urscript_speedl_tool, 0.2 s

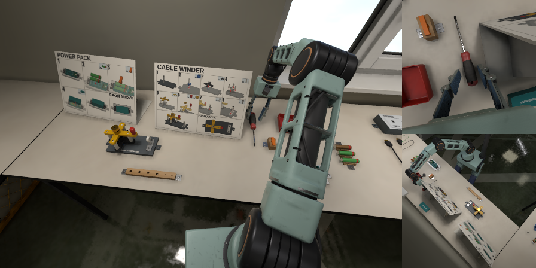R 266 581 616, -13 98 -16, -99 -11 12, 50. Base. Camera 1427, 0 76 65, 100 0 0

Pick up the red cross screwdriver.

speedl(in_tool([0.000, -0.003, 0.065, 0.00, 0.00, 0.00]), a=5)
rq_move(163)
set_base([0.000, 0.000, 0.00])
